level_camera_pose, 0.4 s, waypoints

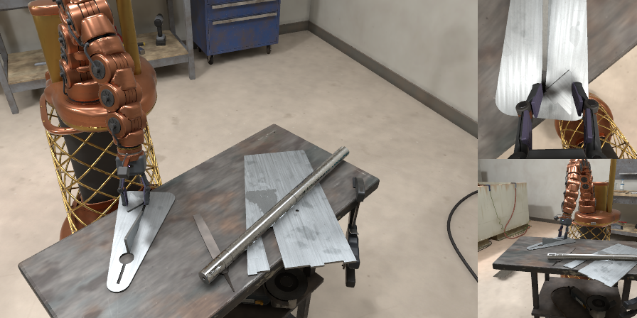R -284 796 864, 2 96 -27, -100 0 -7, 46. Camera 1612, 0 60 80, 100 0 0
R429699466502596473400500493046

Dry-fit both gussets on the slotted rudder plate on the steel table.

R429698466501596472400500494056
